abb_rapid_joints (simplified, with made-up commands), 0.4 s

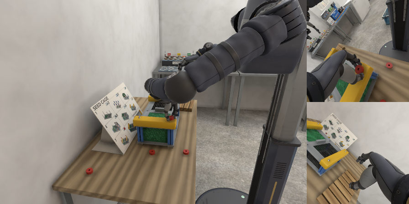R joints -39 37 46 115 84 -55 -40, 359 -471 307, 28 8 -96, 91 29 29, 75, tips 14 2 125, 24 91 126, 7 92 125, -9 40 66, -21 39 59. L joints 58 24 -89 84 99 -61 -75, 405 1 184, -1 0 -100, 57 82 -1, 24, tips 16 -25 124, 24 -64 126, 5 -65 125, -10 -43 56, -22 -41 51. Torso joints 909. Base. Camera 293 863 647, 21 -89 -40, -98 -21 -3
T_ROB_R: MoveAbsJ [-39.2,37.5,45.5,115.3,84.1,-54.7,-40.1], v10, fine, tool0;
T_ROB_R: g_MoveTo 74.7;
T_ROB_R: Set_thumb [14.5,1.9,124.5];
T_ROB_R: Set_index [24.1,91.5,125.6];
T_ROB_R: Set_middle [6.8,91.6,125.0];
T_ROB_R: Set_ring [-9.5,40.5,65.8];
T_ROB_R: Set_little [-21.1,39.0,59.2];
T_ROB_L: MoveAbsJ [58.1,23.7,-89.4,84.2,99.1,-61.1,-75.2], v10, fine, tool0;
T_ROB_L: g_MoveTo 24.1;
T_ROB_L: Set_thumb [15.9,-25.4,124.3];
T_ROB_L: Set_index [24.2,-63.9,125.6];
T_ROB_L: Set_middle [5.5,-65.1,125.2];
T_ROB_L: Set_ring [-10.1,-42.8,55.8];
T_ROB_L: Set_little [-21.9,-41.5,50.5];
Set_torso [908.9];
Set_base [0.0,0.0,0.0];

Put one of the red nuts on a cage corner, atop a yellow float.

T_ROB_R: g_MoveTo 75.1;
T_ROB_R: Set_thumb [14.6,2.0,124.6];
T_ROB_R: Set_index [24.0,91.7,125.5];
T_ROB_R: Set_middle [6.8,91.8,125.1];
T_ROB_R: Set_ring [-9.5,40.5,65.9];
T_ROB_R: Set_little [-20.9,39.0,59.2];
T_ROB_L: MoveAbsJ [58.9,24.9,-89.0,86.8,99.0,-61.6,-73.6], v40, fine, tool0;
T_ROB_L: g_MoveTo 36.3;
T_ROB_L: Set_thumb [15.9,-18.5,124.4];
T_ROB_L: Set_index [24.1,-72.8,125.9];
T_ROB_L: Set_middle [5.5,-72.5,125.6];
T_ROB_L: Set_ring [-10.1,-42.4,56.7];
T_ROB_L: Set_little [-21.5,-41.5,50.6];
